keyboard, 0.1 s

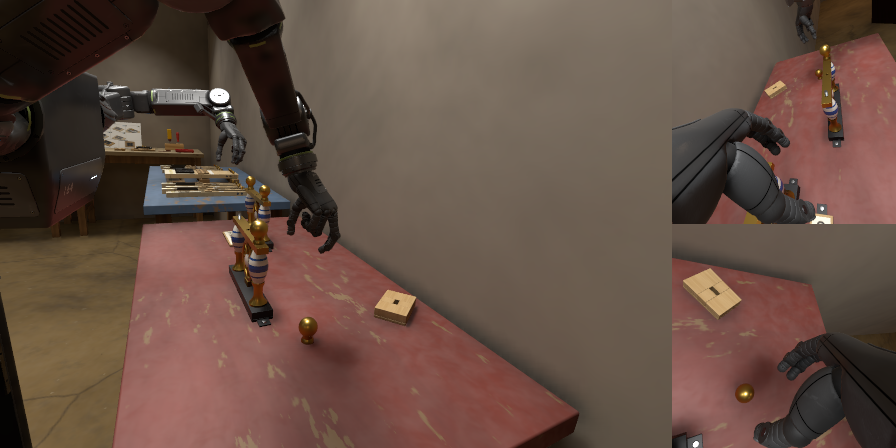R -37 187 575, -26 96 10, 90 27 -35, 54, tips 12 6 104, 20 73 105, 5 72 105, -8 34 56, -18 33 50. L -323 108 1050, -15 96 -25, -85 0 52, 58, tips 12 -4 104, 20 -74 105, 5 -74 105, -8 -34 56, -18 -33 50. Camera 386, 2 27 96, 100 -7 0

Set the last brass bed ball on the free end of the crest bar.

R> d5 f20 s3 q2 l1
